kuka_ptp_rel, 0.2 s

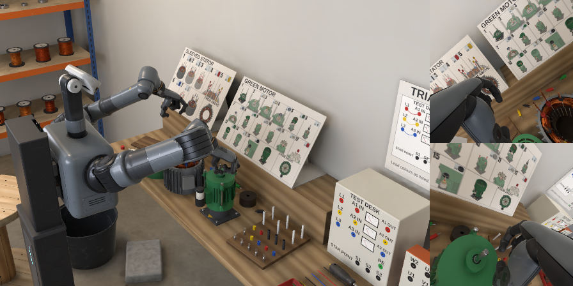R joints 114 68 -113 129 68 -75 117, 547 -150 210, -1 -2 -100, 86 -51 0, 6, tips 17 31 108, 25 62 109, 6 44 75, -13 40 66. L joints 34 62 -12 128 53 -100 52, 546 260 289, -1 0 -100, -99 -11 1, 28, tips 17 -16 108, 27 -78 109, 6 -44 75, -13 -40 66. Torso joints 610. Base. Camera -402 -1595 1292, 46 74 -48, 85 -53 0

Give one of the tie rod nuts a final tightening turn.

R: PTP_REL {A1 -1.35, A2 4.01, A3 -0.64, A4 0.81, A5 -5.33, A6 9.36, A7 -13.23}
R: GRIP(6.2)
L: PTP_REL {A1 0.00, A2 -0.02, A3 -0.06, A4 -0.04, A5 -0.04, A6 0.04, A7 -0.01}
L: GRIP(28.6)
